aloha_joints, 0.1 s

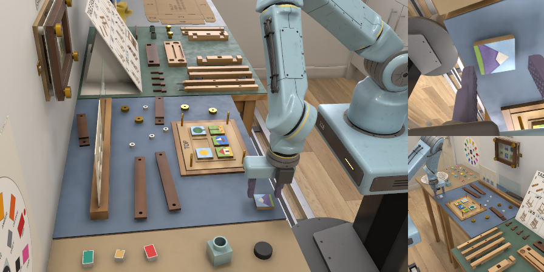R joints 3 51 50 121 -78 48 -6, 419 240 36, 0 0 -100, 100 -7 0, 49. Torso joints 517. Base. Camera 715 882 640, -16 -81 -56, -99 15 6
[0.046, 0.897, 0.870, 2.112, -1.363, 0.836, -0.100, 0.68, 0.517, 0.000, 0.000, 0.000]

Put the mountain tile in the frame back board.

[0.026, 0.922, 0.836, 2.113, -1.398, 0.808, -0.059, 0.68, 0.517, 0.000, 0.000, 0.000]
